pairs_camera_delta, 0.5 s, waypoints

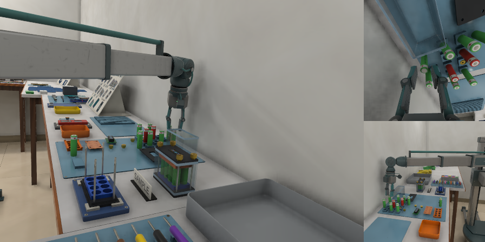R -28 21 966, -12 93 35, -98 -6 -18, 32. Base. Camera 1086, 9 -98 -19

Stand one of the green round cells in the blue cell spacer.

position x=-1 y=+12 z=+2 | base forward=+0 left=+0 turn_left=+0.0
